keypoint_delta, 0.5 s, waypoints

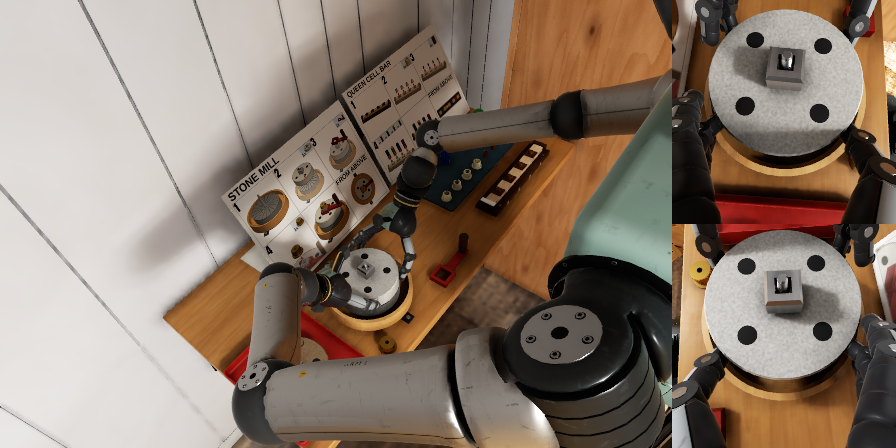R -17 960 724, -43 80 -42, -74 -4 67, 107, tips 0 -61 144, 23 78 145, 0 64 145, -23 78 145. L -87 958 647, 37 80 48, 76 4 -65, 109, tips 0 62 144, 23 -81 144, 0 -64 145, -23 -78 145. Base. Camera 1038, -10 74 66, 99 13 0

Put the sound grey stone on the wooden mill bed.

R493501491486498508508497487t500532499i500500500m500452498r500500500 L510501509490497512513497494t500480501i500500500m500530502r500500500 B500500500
